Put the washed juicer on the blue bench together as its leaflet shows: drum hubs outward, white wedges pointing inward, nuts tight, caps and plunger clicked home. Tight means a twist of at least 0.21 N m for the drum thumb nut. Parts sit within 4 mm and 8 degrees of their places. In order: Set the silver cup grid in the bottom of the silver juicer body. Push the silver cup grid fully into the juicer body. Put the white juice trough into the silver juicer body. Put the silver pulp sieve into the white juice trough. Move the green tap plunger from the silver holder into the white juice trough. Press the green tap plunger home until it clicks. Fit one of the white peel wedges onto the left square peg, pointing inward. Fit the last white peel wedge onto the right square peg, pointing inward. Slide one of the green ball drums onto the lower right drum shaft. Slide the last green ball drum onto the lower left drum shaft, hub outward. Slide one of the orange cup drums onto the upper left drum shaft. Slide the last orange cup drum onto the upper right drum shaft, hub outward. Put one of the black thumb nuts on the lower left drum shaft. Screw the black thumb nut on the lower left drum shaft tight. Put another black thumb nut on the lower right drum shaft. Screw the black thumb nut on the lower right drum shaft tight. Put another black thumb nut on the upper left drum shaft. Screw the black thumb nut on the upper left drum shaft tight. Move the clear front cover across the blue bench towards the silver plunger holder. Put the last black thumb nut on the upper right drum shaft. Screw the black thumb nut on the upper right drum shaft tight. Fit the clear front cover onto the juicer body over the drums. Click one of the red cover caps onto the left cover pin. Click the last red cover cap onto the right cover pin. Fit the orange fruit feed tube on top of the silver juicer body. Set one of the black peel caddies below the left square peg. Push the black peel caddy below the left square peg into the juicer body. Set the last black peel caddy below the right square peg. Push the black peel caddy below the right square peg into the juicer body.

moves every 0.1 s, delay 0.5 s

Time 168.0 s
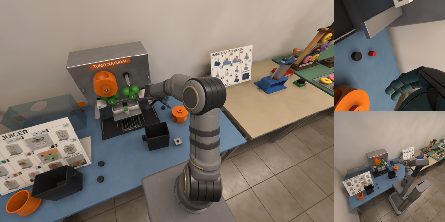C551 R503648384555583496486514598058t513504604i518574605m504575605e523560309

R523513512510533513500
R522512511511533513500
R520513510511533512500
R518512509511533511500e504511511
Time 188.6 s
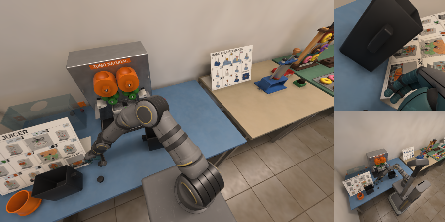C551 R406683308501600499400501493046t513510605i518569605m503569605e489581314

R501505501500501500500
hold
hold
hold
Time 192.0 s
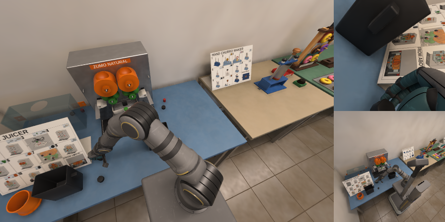C551 R407684316503599517400504494026t513519604i518557606m503558605e481576301

R520461549534481492500
R519462546534481492500
R518462543534482492500e483508458
R517464539534482492500e481514460
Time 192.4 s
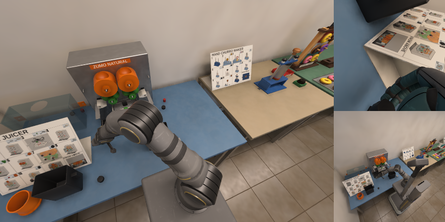C551 R413671335503585553404518477026t513519604i518557606m503558605e485569293

R516464536534482492500e480519464
R514468531533482493500e480522471
R512473525530484494500e480524476
R508479519528485495500
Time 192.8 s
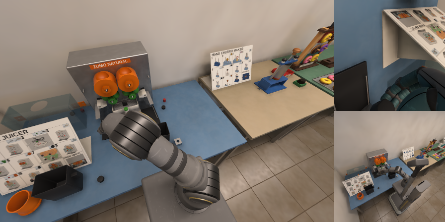C551 R419658352494559580413537467026t513519604i518557606m503558605e483566282

R505485514524487495500
R503491509517491497500
R502496505
hold
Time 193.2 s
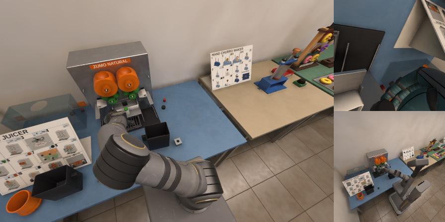C551 R424646364479528594425557467025t513519604i518557606m503558605e477570271

R501500501501500500500
R501500501
hold
hold
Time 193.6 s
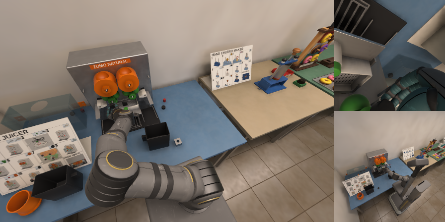C551 R425639369465503594433569473025t513519604i518557606m503558605e472578266

hold
R501501501
hold
hold
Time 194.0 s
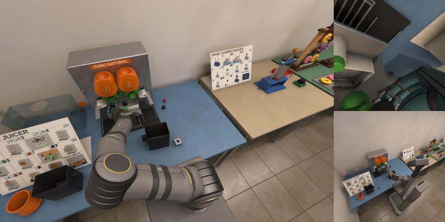C551 R425639370464500593433570475025t513519604i518557606m503558605e471580265

hold
R500500504
R499500508
R499500509
R499499507
R499499506
R499499505
R500500505
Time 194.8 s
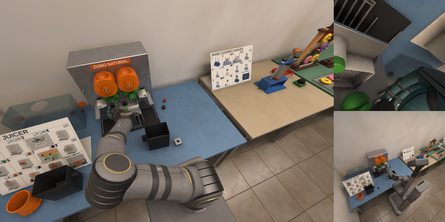C551 R425639370464500593433570475025t513519604i518557606m503558605e470580265

R500500505
R500500505
R499499504
R500500503
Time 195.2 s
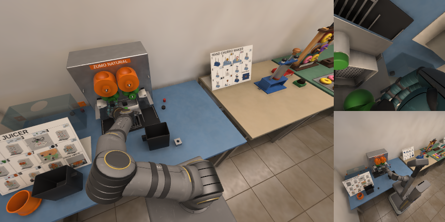C551 R424639372464500593433570475025t513519604i518557606m503558605e470581267

hold
hold
R500501501492500521500
R499500500484500542500
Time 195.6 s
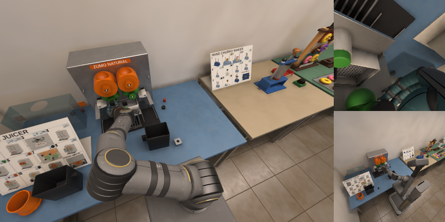C551 R424639374464500593433570475025t513519604i518556606m503558605e470581269

R499500500478500559500
R500499500476500565500t503510498m501499500e498512539
R500498500475500567500
R500498500475500567500
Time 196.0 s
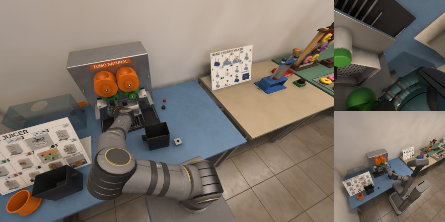C551 R423639374464500593433570474025t513519605i518556606m503558605e470581269

R501498501475500568500
R501498501475500568500
R501498501475500568500
R501498501475500568500t504510498i499495498
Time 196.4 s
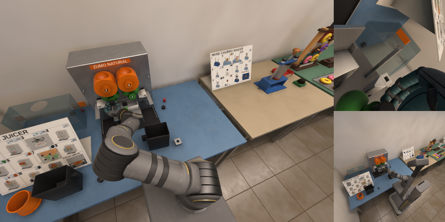C551 R423639374465501594407510465026t512518605i518555605m504557605e469582278

R502498501475500568500e503525525
R502498501477501565500
R502498501483501547500
R502499501
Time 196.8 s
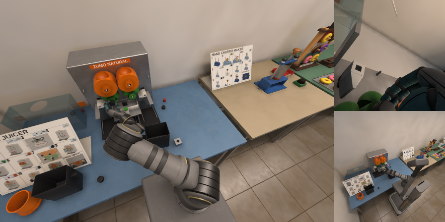C551 R422639374464501593429435474026t512518604i518555606m504558605e469589291

hold
R502499500499500504500
hold
hold
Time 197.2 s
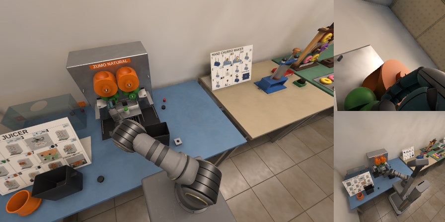C551 R422638374464500593494400498026t513519604i517556605m504558605e470596300

R501500501500500500500
hold
hold
Rt501504500i500497500
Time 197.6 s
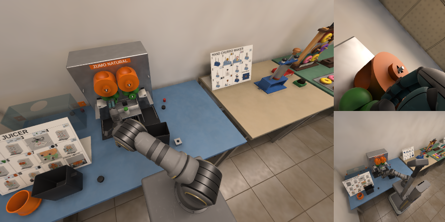C551 R423638374465500594509400503026t514519604i518557605m504558605e471598302

Rt500499500i500499500m500499500
Ri500501500m500501500
Rt500498500i500501500m500502500
Rt500498500i500502500m500503500
R501499500t500497500i500503500m500503500
R501499500t500496500i500507500m500506500
Rt499497500
hold
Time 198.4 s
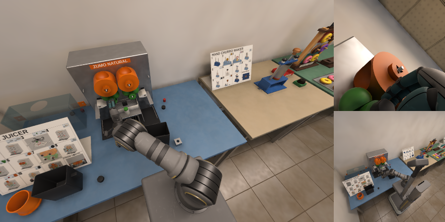C551 R423638374465500594509400503029t514517604i518558606m504560605e471598302

hold
R501503500
R501508498
R506511499
R513511503
